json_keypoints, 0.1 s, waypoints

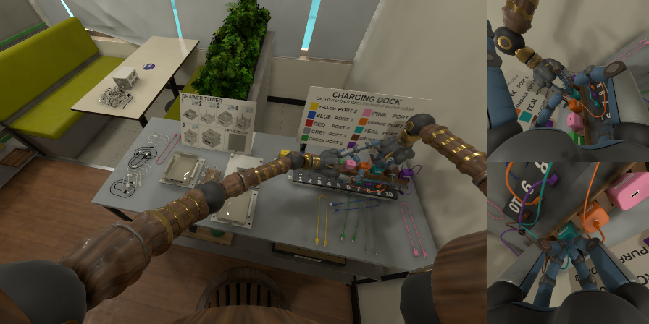R 658 -696 104, 6 -12 -99, 98 -16 8, 1, tips 0 -10 179, 13 1 180, 0 11 179, -12 -1 180. L 575 -505 209, -10 -99 0, -99 10 0, 39, tips 0 30 163, 146 0 157, 0 -29 163, -146 0 158. Base. Head 0 54. Camera 109 -5 884, 59 0 -81, 0 -100 0
{"right": {"points": [650.4, -681.8, 222.5, 647.6, -694.0, 102.7, 667.9, -697.2, 104.3], "thumb": [0.0, -9.7, 179.1], "index": [13.2, 0.5, 180.1], "middle": [-0.4, 10.6, 179.1], "ring": [-11.8, -0.7, 180.3]}, "left": {"points": [587.3, -385.6, 208.3, 545.2, -501.9, 208.6, 604.3, -508.1, 208.5], "thumb": [0.0, 29.6, 163.2], "index": [146.0, 0.1, 157.3], "middle": [-0.1, -29.5, 163.1], "ring": [-145.6, -0.3, 158.0]}, "base": [0.0, 0.0, 0.000], "head": [-0.002, 0.942]}

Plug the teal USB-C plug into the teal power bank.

{"right": {"points": [650.5, -681.0, 214.5, 647.7, -693.8, 94.8, 667.4, -696.9, 96.3], "thumb": [0.0, 1.1, 173.0], "index": [-5.3, 0.4, 169.5], "middle": [0.0, -6.1, 169.2], "ring": [7.3, -0.5, 169.2]}, "left": {"points": [588.1, -385.9, 208.3, 544.7, -501.9, 208.6, 605.2, -508.6, 208.5], "thumb": [0.0, 29.5, 163.1], "index": [146.5, 0.1, 156.6], "middle": [-0.1, -29.6, 163.0], "ring": [-145.9, -0.4, 157.8]}, "base": [-0.1, -0.1, 0.000], "head": [0.000, 0.955]}
